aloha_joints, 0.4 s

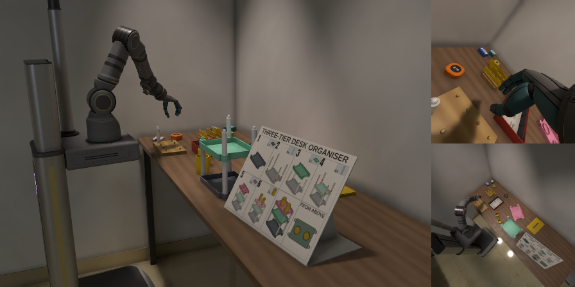R joints 4 22 47 122 85 -32 -68, 446 251 175, 11 8 -99, 99 11 12, 33, tips 13 17 104, 18 62 105, 4 62 105. Torso joints 572. Base. Camera -263 -1693 580, 42 87 -26, 90 -44 -2
[0.066, 0.384, 0.812, 2.135, 1.484, -0.560, -1.191, 0.41, 0.013, 0.017, 0.104, 0.018, 0.062, 0.105, 0.004, 0.062, 0.105, 0.572, 0.000, 0.000, 0.000]

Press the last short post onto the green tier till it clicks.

[-0.152, 0.597, 0.839, 1.985, 1.602, -0.709, -1.366, 0.41, 0.013, 0.017, 0.104, 0.018, 0.062, 0.106, 0.004, 0.062, 0.105, 0.572, 0.000, 0.000, 0.000]
